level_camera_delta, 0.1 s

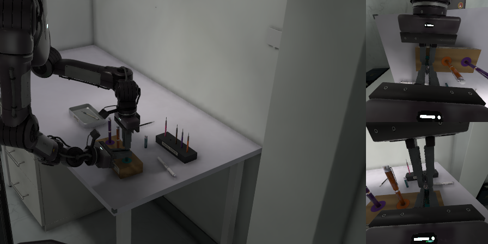R -145 923 1420, 82 21 53, 54 0 -84, 9. L -146 886 1419, 0 100 0, -50 0 87, 8. Base. Camera 998, 3 48 87, 100 -6 0

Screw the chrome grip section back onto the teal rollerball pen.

R499500499500500500491 L501501501500559500492 B500500500
